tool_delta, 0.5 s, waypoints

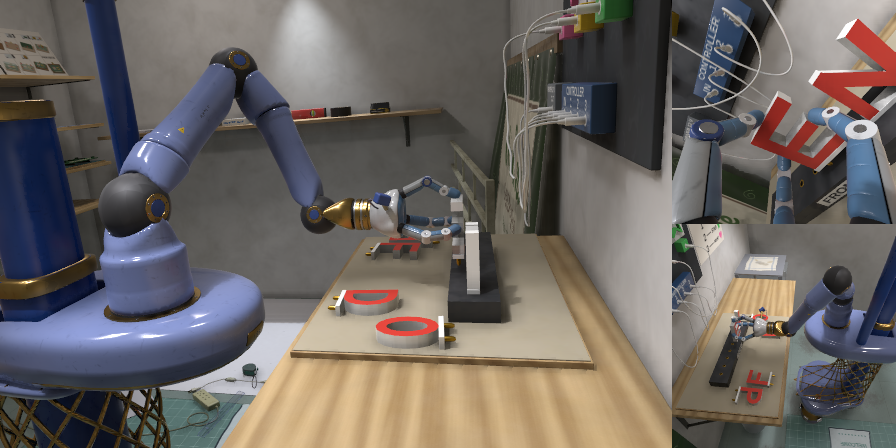R 192 226 922, 97 2 -24, -2 100 0, 60, tips 0 -33 146, 33 20 147, -36 21 147. Base. Camera 379, -2 24 97, 100 9 0

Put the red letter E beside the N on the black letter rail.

R499504520500500500485t500509498i487492497m512494497 B500500500
